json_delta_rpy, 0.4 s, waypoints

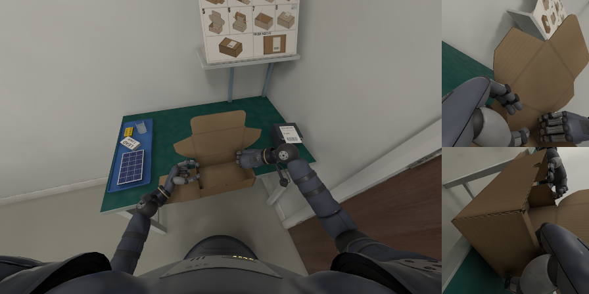R 489 -105 782, 53 13 -84, -21 98 1, 8, tips 16 29 124, 21 52 125, 4 52 126, -12 52 122, -27 78 109. L 418 97 836, 22 -97 -8, -95 -20 -24, 27, tips 16 -27 124, 24 -68 126, 7 -69 126, -10 -40 64, -21 -40 58. Base. Head 0 52. Camera 125 1 1368, 62 0 -79, 0 -100 0

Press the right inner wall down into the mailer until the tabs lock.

{"right": {"position": {"x": 1.1, "y": -1.9, "z": -1.1}, "rotation": {"roll": 0.4, "pitch": 0.3, "yaw": 0.5}, "grip": 0.00, "thumb": {"thumb_x": 4.7, "thumb_y": 42.9, "thumb_z": -21.7}, "index": {"index_x": -1.7, "index_y": -22.6, "index_z": -12.9}, "middle": {"middle_x": 1.1, "middle_y": -14.4, "middle_z": -7.6}, "ring": {"ring_x": 1.5, "ring_y": -9.2, "ring_z": -4.2}, "little": {"little_x": -1.9, "little_y": -26.0, "little_z": 1.3}}, "left": {"position": {"x": -0.1, "y": -0.4, "z": -2.1}, "rotation": {"roll": 0.0, "pitch": 0.3, "yaw": 0.0}, "grip": 0.29, "thumb": {"thumb_x": -0.5, "thumb_y": 0.4, "thumb_z": 0.3}, "index": {"index_x": 0.0, "index_y": -0.1, "index_z": 0.0}, "middle": {"middle_x": -0.5, "middle_y": 0.9, "middle_z": -0.2}, "ring": {"ring_x": -0.2, "ring_y": 0.5, "ring_z": 0.1}, "little": {"little_x": 0.3, "little_y": 0.0, "little_z": 0.1}}, "head": {"pan": 0.0, "tilt": -0.1}}
